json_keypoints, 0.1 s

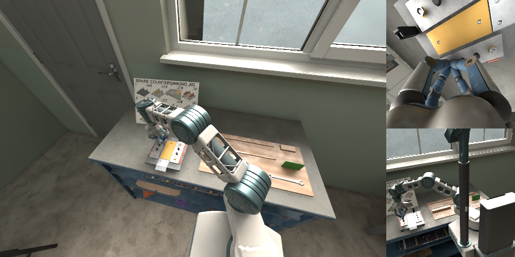R 474 489 63, 11 -4 -99, -32 95 -7, 7, tips 0 -13 158, 13 0 158, 0 13 158, -13 0 158. Base. Camera 16 182 728, 65 16 -74, 24 -97 0
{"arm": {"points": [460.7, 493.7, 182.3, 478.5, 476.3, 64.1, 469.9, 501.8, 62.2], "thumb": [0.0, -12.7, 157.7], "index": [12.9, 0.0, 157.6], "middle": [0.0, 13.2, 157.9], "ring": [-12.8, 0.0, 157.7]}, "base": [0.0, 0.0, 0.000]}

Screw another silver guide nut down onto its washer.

{"arm": {"points": [460.6, 493.5, 178.9, 472.8, 478.6, 60.0, 476.2, 498.4, 59.6], "thumb": [0.0, -10.7, 157.4], "index": [11.2, 0.0, 157.4], "middle": [0.0, 9.7, 156.9], "ring": [-10.1, 0.0, 156.8]}}
